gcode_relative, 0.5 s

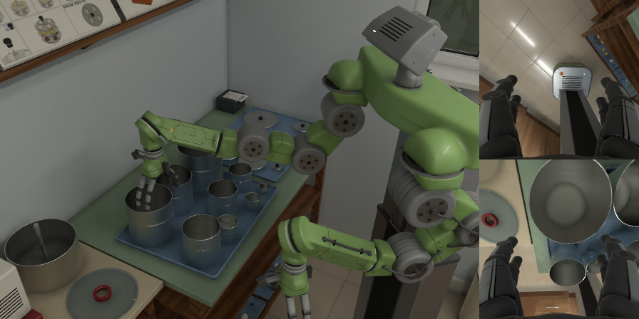R 622 -347 230, 0 0 -100, -72 -70 0, 126, tips 18 -73 147, 18 73 147, -18 73 147, -18 -73 147. L 354 158 187, 0 0 -100, 0 -100 0, 126, tips 18 74 147, 18 -74 147, -18 -74 147, -18 74 147. Base. Camera 696 875 1177, -23 -80 -56, -96 27 1

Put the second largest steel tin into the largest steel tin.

T1 G91 G1 X21.3 Y-51.1 Z-1.0 A0.1 B-0.1 C-3.7 S98.8
T1 M100 (thumb) 0.0 14.8 0.3
T1 M100 (index) 0.0 -15.4 0.3
T1 M100 (middle) 0.0 -14.5 0.4
T1 M100 (ring) 0.0 14.5 0.3
T2 G91 G1 X0.3 Y0.1 Z-0.1
